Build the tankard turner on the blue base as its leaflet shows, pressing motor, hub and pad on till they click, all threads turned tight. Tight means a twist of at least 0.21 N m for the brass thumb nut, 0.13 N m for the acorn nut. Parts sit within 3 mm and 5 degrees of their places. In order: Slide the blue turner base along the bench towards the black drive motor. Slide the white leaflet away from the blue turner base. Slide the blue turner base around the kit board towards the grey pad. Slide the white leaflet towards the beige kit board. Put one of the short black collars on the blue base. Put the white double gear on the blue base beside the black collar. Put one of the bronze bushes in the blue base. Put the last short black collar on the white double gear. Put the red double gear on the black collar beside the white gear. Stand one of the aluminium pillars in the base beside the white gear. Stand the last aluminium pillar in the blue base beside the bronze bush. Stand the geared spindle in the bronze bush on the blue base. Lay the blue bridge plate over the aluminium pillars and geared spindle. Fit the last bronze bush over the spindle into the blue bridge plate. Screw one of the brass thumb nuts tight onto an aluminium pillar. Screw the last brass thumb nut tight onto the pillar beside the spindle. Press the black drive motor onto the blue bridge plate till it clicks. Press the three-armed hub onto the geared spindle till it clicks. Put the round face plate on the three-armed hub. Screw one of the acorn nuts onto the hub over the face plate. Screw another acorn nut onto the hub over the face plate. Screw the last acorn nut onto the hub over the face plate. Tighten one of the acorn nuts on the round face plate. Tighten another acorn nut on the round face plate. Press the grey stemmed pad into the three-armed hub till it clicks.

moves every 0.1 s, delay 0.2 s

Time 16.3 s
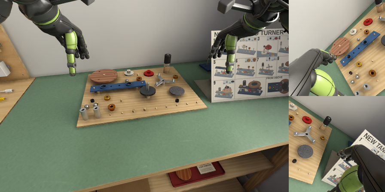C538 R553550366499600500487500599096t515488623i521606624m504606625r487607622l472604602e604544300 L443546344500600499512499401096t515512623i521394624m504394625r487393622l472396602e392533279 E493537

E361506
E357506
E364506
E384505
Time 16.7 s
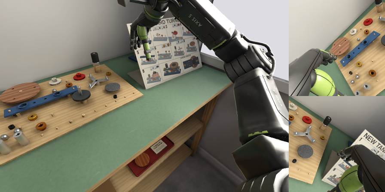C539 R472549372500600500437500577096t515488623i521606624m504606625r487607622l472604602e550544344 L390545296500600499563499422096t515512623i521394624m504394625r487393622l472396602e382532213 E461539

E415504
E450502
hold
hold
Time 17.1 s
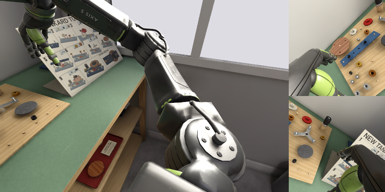C540 R415549348500600499410500544096t515488623i521606624m504606625r487607622l472604602e498543355 L372545245500600500589499455096t515512623i521394624m504394625r487393622l472396602e398532166 E437540

hold
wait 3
E502500
E513500
E534500
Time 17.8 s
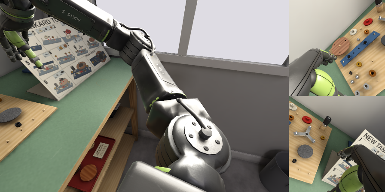C541 R412549345500600499409500542096t515488623i521606624m504606625r487607622l472604602e494543354 L372545241501600500591499458096t515512623i521394624m504394625r487393622l472396602e400532163 E435540

E561499
E589499
E615498
E637498
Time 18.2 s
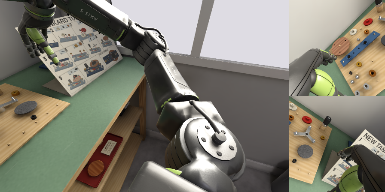C540 R432549358500600500417500556096t515488623i521606624m504606625r487607622l472604602e515543354 L375545262500600500583499444096t515512623i521394624m504394625r487393622l472396602e391532180 E444540

E654497
E666497
E671497
E671497
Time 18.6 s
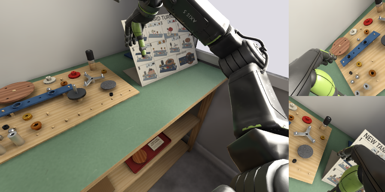C540 R517549374499600500463500593096t515488623i521606624m504606625r487607622l472604602e583544324 L416545327500600499537499407096t515512623i521394624m504394625r487393622l472396602e383532250 E479539

E665497
L499499499 E653497
E635498
E612498
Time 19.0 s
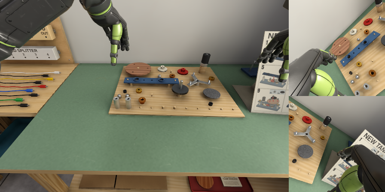C539 R610549326499600500535500594096t515488623i521606624m504606625r487607622l472604602e626544244 L504545358500600499465499406096t515512623i521394624m504394625r487393622l472396602e428533323 E521539

E585499
E556499
hold
hold
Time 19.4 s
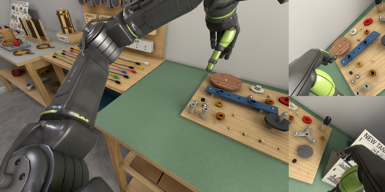C539 R643549265500600500574500567096t515488623i521606624m504606625r487607622l472604602e619544185 L563545342499600500426499433096t515512623i521394624m504394625r487393622l472396602e479533346 E548538

hold
hold
hold
hold
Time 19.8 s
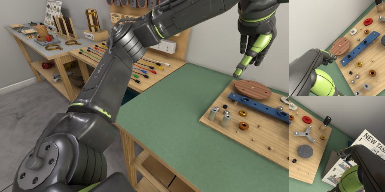C539 R645549255500600500578500562096t515488623i521606624m504606625r487607622l472604602e616544177 L570545338499600500421499438096t515512623i521394624m504394625r487393622l472396602e488533347 E552538

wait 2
Li501500500r500508501l500501501
Li502500500m501500500r500538496l502520507
Lm502500500r502563471l505552499
Li502500500r502555450l507563472
Lr502528451l505543452
Lr501505472
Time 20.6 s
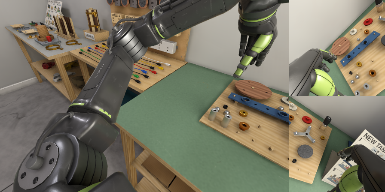C539 R645549255500600500578500562096t515488623i521606624m504606625r487607622l472604602e616544177 L570545338499600500421499438096t515512623i523395624m505394625r488446607l475433608e488533347 E552538

Ll500500481
Lr500500497
R496499499 L494499500t500489501i500515501m500512500r500500498l501500498
R493499499500499500500 L485500501500499499500t500488501
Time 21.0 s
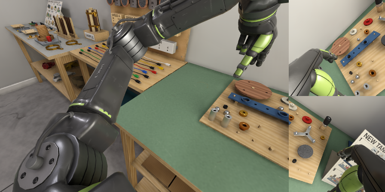C539 R645549255500600500578500562096t515488623i521606624m504606625r487607622l472604602e616544177 L570545338499600500421499438096t515512623i524395624m506394625r490460568l478461561e488533347 E552538

R490500498 L472502503499497498500t500487501i500513500m500512500
R489500498500499500500 L460503504498495497500t500488500i500510500m500512500
R487500498500498500500 L452503505498495497500t500487500i500512500m500512500
R484500497500498500500 L448504506499495497500t500488500i500512500m500512500
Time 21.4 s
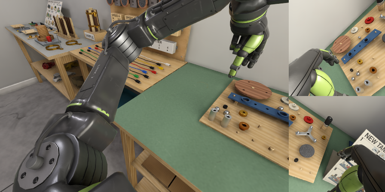C539 R642550254500600500578500563096t515488623i521606624m504606625r487607622l472604602e615545175 L562546338501600499423501436076t515499624i524410625m506407625r490460566l479461560e477536350 E552538

R481501496500497500500 L447505506499495497500t500489500i500511500m500512500
R479502495500497500500 L446505505498494497500t500489500i500510500m500512500
R479502495500497500500 L447504505498494498500t500490500i500505500m500511500
R478502495500497500500 L446504506498495498500t500493500i500504500m500505500
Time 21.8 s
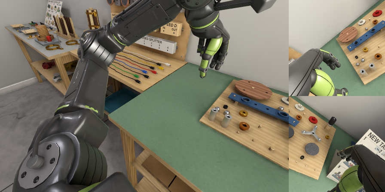C539 R636551253500600501575500566096t515488623i521606624m504606625r487607622l472604602e615545172 L541548341507600498429504430046t515485624i524425626m506422625r490460566l479461560e456542351 E552538

R478502495500497500500 L447504505498495497500t500497500i500502500m500503500
R478502495500497500500 L447504505498495497500t500498499i500503499m500502499
R477502495500497500500 L447504505498494497500t501487497i499508498m500508498r500500498l500500498
R478502495500497500500 L447504505498494497500t500499500i500501500m501500500r501500500l500500499
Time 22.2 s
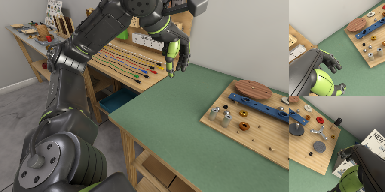C539 R627552251500600501572499569096t515488623i521606624m504606625r487607622l472604602e615546169 L518551343512599496435505424032t515477624i524430626m506430625r490460566l479461560e433550344 E552538

R479502495499497500500 L447504506499495497500i500498501r500500501
R481502496499497501500 L448504506499495498500m500496501r500500501l500500501e462524465
R482501496500497501500 L448504505498494498500e467527466
R484502496500498500500 L448505505498494497500
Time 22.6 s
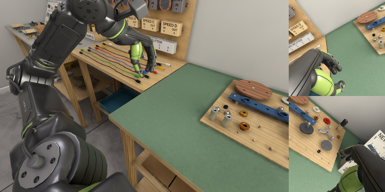C539 R617553249501600500569500572096t515488623i521606624m504606625r487607622l472604602e615546168 L495553346518598495442507419027t515474624i524432625m507431625r490460566l479461559e413559329 E552538

R486502497500498500500 L450505506498495497500
R489501498 L453504505499495498500e478515462
R493500498500499500500 L462503504499496498500e482507465
R494501498500499500500 L474502503499497499500e486501472
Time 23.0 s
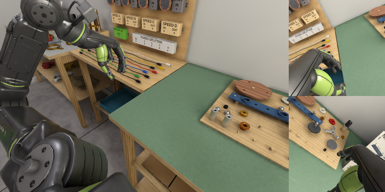C539 R610554248500600500567500574096t515488623i521606624m504606625r487607622l472604602e615546167 L473555348523597494449507414030t515475624i524431626m506431625r490460566l478461560e402569313 E552538

R496501498500499501500 L486501502e491499482
L495500501e497500494
Le500500500
L502499500
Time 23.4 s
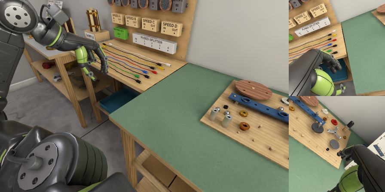C538 R608554247500600500566500575096t515488623i521606624m504606625r487607622l472604602e615546167 L463556349525597494453507412030t515475624i524431626m506431625r490460566l478461560e398570304 E552538

hold
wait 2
R502500500 L502498500
hold
L502499500
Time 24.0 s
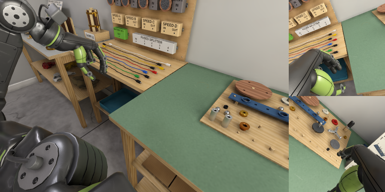C539 R608554247500600500566500575096t515488623i521606624m504606625r487607622l472604602e615546167 L463556349525597494453507412030t515475624i524431626m506431625r490460566l478461560e398569305 E552538

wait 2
R501499500
R501495500e500494500 L501494500e499496500
R501487500e500487499 L501486500e500488499
R501480500e500480499 L501479500e500480499
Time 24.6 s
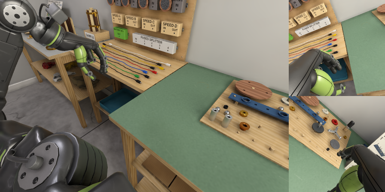C539 R608554247500600500566500575096t515488623i521606624m504606625r487607622l472604602e614545167 L463556349524597494453507412030t515475624i524431626m506431625r490460566l478461560e398569305 E552538

R501476500e500476500 L502475500e500476500
R502474500e500475501 L502473500e500475502
R501474500e500476501 L501473499e500476502
R501478500e500479500 L501478499e500480500
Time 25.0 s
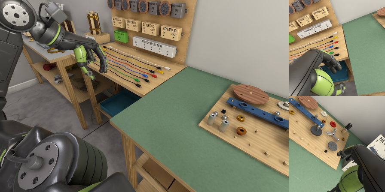C539 R608554247500600500566500575096t515488623i521606624m504606625r487607622l472604602e614544167 L463555349525597494453507412030t515475624i524431626m506431625r490460566l478461560e399567306 E552538

R501485500e500483498 L501485500e499484496
hold
hold
R501500499
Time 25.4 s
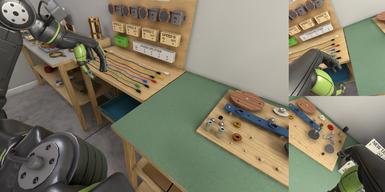C539 R608554247500600500566500575096t515488623i521606624m504606625r487607622l472604602e614546167 L463556349525597494453507412030t515475624i524431626m506431625r490460566l478461560e398569305 E552538

hold
hold
B500500499
B502498495
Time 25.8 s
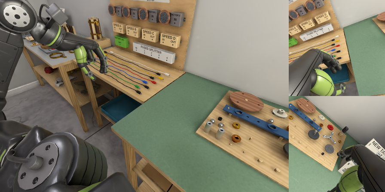C539 R608554247500600500566500575096t515488623i521606624m504606625r487607622l472604602e614546167 L463556349525597494453507412030t515475624i524431626m506431625r490460566l478461560e398569305 E552538

B505495486
B508491476
L504498499 B510487467
B513483459
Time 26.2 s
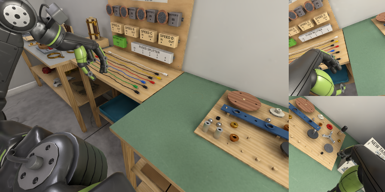C539 R608554247500600500566500575096t515488623i521606624m504606625r487607622l472604602e615546165 L463556349525597494453507412030t515475624i524431626m506431625r490460566l478461560e401569306 E552538

B516480451
B518478444
B520475436
B521473432
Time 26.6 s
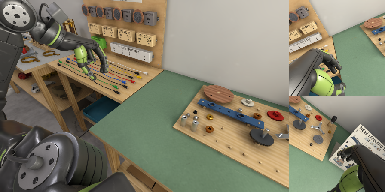C539 R608554247500600500566500575096t515488623i521606624m504606625r487607622l472604602e615546163 L463556349525597494452507412030t515475624i524431626m506431625r490460566l478461560e402569307 E552538

B523471427
B524470423
B524469421
B524468419
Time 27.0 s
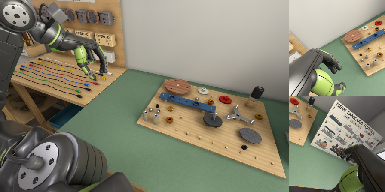C539 R608554247500600500566500575096t515488623i521606624m504606625r487607622l472604602e615546162 L463556349525597494453507412030t515475624i524431626m506431625r490460566l478461560e403569307 E552538

B525467418
B525467419
B524469422
B523470425
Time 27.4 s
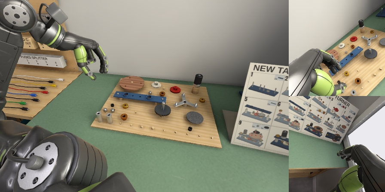C539 R608554247500600500566500575096t515488623i521606624m504606625r487607622l472604602e615546162 L463556349524597494452507412030t515475624i524431626m506431625r490460566l478461560e403569307 E552538

B522472429
B521474433
B519476439
B517478445
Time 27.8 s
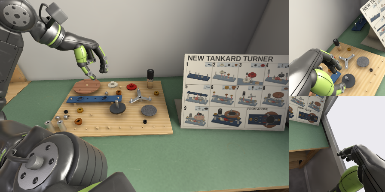C539 R608554247500600500566500575096t515488623i521606624m504606625r487607622l472604602e614546163 L463556349524597494453507412030t515475624i524431626m506431625r490460566l478461560e402569307 E552538

B515482454
B512485462
B509489471
B506493480
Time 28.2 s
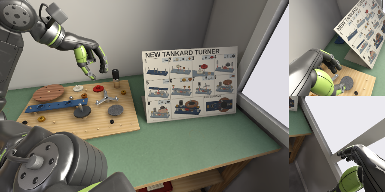C538 R608554247500600500566500575096t515488623i521606624m504606625r487607622l472604602e614546165 L463556349524597494453507412030t515475624i524431626m506431625r490460566l478461560e400569306 E552538

B504496489
hold
hold
hold
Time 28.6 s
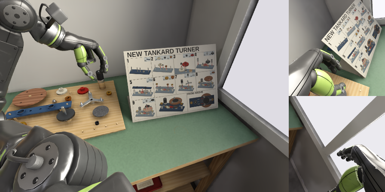C539 R608554247500600500566500575096t515488623i521606624m504606625r487607622l472604602e614546167 L463556349524597494453507412030t515475624i524431626m506431625r490460566l478461560e398569305 E552538

hold
hold
hold
L499502509t500496500i500502500m500501500
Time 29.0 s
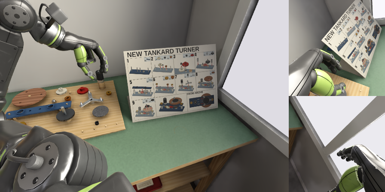C539 R608554247500600500566500575096t515488623i521606624m504606625r487607622l472604602e614546167 L463556349525597494453507412030t515475624i524431626m506431625r490460566l478461560e398569305 E552538

L496505519500500499500t501489498i500506499m500505499r500500498l501499498
L493509531501500498500t500495499i500503499m500502499r500500499l501500500
L491512541501500497500t500502500i500499500m500501500r500500501
L490514548501499497500i500498501r500500501l500500501
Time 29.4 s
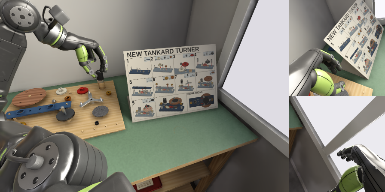C539 R608554247500600500566500575096t515488623i521606624m504606625r487607622l472604602e614546167 L461558357526596494452508412019t516468623i524435625m506434624r490460565l479461559e398570305 E552538

L490515550501499498500m500499501e505501511
L490515550502500498500e508500516
L490514550502500497500
L489514550502499497500
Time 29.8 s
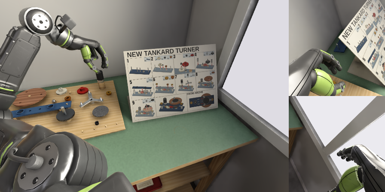C539 R608554247500600500566500575096t515488623i521606624m504606625r487607622l472604602e614546167 L456565378530595495453510412026t515473624i524433626m506433625r490460566l479461560e401570309 E552538

L489515549502499497500
L491514549
L494514548501499498500
L502516545501499498500
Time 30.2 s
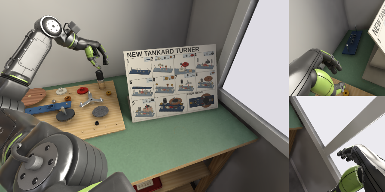C539 R608554247500600500566500575096t515488623i521606624m504606625r487607622l472604602e615546166 L452572400534594496454513412026t515473624i524433626m506433625r490460566l479461560e405566318 E552538

L509517540502500498500
L516516533
L522515526501499499500
L526514520
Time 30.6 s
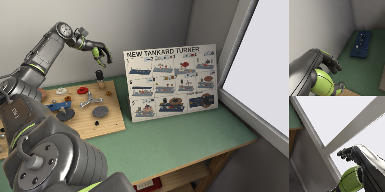C539 R608554247500600500566500575096t515488623i521606624m504606625r487607622l472604602e614546166 L454579417537593497454516413026t515473624i524433626m506433625r490460566l479461560e413562328 E552538

L527512516
L527512513
L526512512
L526511512501500500500
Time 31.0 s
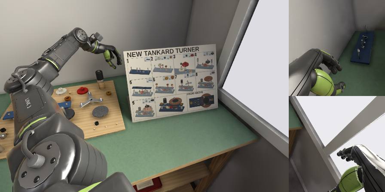C539 R608554247500600500566500575096t515488623i521606624m504606625r487607622l472604602e614546166 L465586425538593497455516412026t515473624i524433626m506433625r490460566l479461560e419559334 E552538

L526511512
L522509510
L516507507
L508503502
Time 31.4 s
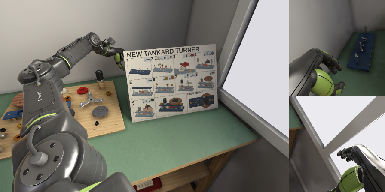C539 R608554247500600500566500575096t515488623i521606624m504606625r487607622l472604602e614546166 L476591431538593497454516412026t515473624i524433626m506433625r490460566l479461560e425557339 E552538

L503499500
hold
L500498498
L500499498
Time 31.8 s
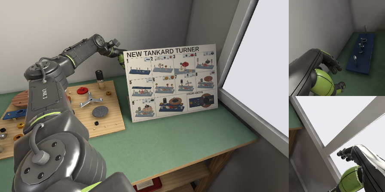C539 R608554247500600500566500575096t515488623i521606624m504606625r487607622l472604602e614546166 L478592432538593498455516412026t515473624i524433626m506433625r490460566l479461560e427557340 E552538

L502499499t500499500i500501499m500501500
L510499501
L518499504
L525500505
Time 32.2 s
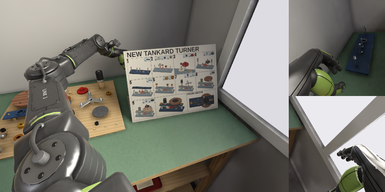C539 R608554247500600500566500575096t515488623i521606624m504606625r487607622l472604602e614546166 L480592432538593498455516412024t515473624i524434625m506433625r490460566l479461560e428557341 E552538

L528500506
L529500507
L528500507
L524503505
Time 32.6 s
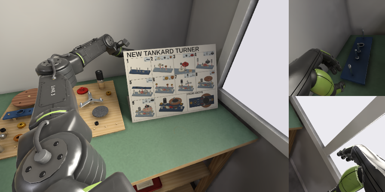C539 R608554247500600500566500575096t515488623i521606624m504606625r487607622l472604602e614546166 L491593435538593497454516413024t515473624i524434625m506434625r490460566l479461560e435555345 E552538

L520507504
L512509502e510499503
L506511500
L503510500
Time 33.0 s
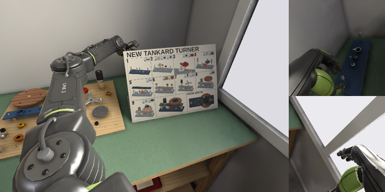C539 R608555247500600500566500575096t515488623i521606624m504606625r487607622l472604602e614546166 L500597438538593497454516412024t515473624i524434625m506434625r490460566l479461560e442555348 E552538

L502510499
L501505499
hold
hold
